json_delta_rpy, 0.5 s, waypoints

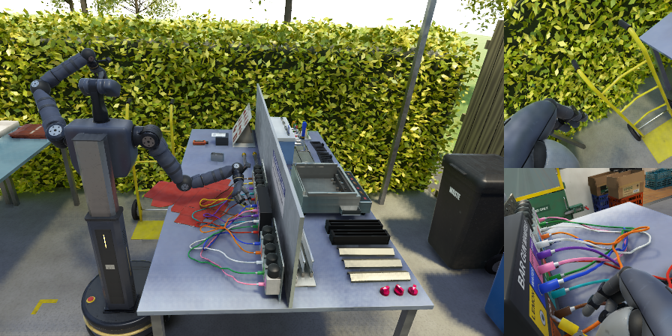R -24 -737 98, -44 -58 -68, -80 60 0, 11, tips 15 28 124, 15 65 125, 6 44 75, -10 40 66, -22 39 60. L 531 142 588, 0 0 -100, -100 0 0, 96, tips 15 12 123, 21 -106 124, 4 -106 125, -13 -107 122, -28 -104 102. Base. Camera -1543 -631 1081, 89 -7 -45, -6 -100 4

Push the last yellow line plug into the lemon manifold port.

{"right": {"position": {"x": -13.9, "y": -15.9, "z": -25.7}, "rotation": {"roll": -9.7, "pitch": 7.4, "yaw": -6.3}, "thumb": {"thumb_x": -0.3, "thumb_y": -0.7, "thumb_z": 0.1}, "index": {"index_x": -0.4, "index_y": 0.6, "index_z": 0.0}, "middle": {"middle_x": -0.1, "middle_y": -0.2, "middle_z": -0.1}, "ring": {"ring_x": 0.0, "ring_y": 0.0, "ring_z": 0.1}, "little": {"little_x": 0.1, "little_y": 0.0, "little_z": 0.1}}, "left": {"position": {"x": -0.4, "y": 0.2, "z": 0.1}}, "base": {"forward": 0.1, "left": 0.0, "turn_left": 0.0}}
